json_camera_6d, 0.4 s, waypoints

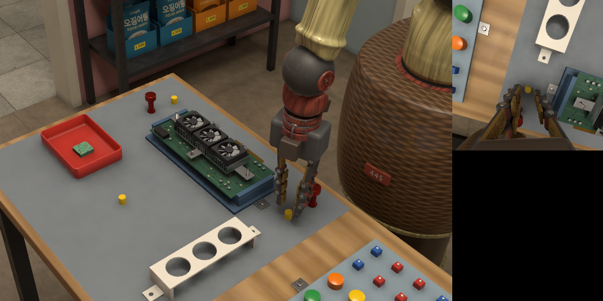R 119 87 1205, -3 77 64, -87 -34 36, 26. Camera 885, 3 -77 -64
{"arm": {"position": [0.119, 0.087, 1.205], "rotation": [-0.493, 0.547, -0.677, -0.870, -0.336, 0.361], "gripper": 0.026}}

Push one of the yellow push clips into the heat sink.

{"arm": {"position": [0.118, 0.106, 1.221], "rotation": [-0.492, 0.547, -0.677, -0.870, -0.336, 0.361], "gripper": 0.026}}
